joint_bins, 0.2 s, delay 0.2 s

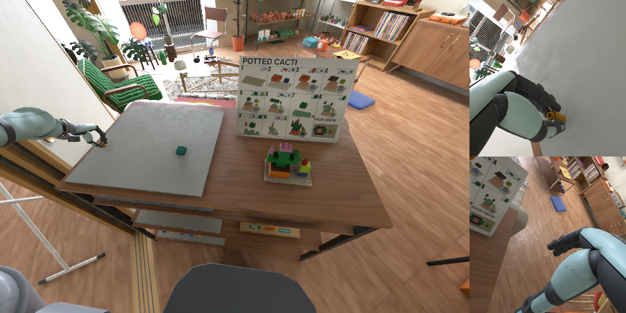R joints 112 97 -66 107 -132 124 -164, 449 -366 378, -8 3 -100, 90 -42 -8, 81, tips 13 -10 103, 18 89 104, 3 90 105. L joints 77 91 -103 68 144 -31 -21, 526 596 40, 0 0 -100, -100 -2 0, 10, tips 13 -27 104, 20 -49 106, 6 -51 105. Torso joints 230. Base. Head 7 43. Camera 148 11 499, 62 9 -78, 12 -99 -2

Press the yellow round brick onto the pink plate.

128 128 128 128 128 128 128 255 128 128 128 128 128 128 128 128 128 154 140 120 154 92 120 171 0 128 128 128 128 129 127 128 128 128 128 128 128 128 128 128
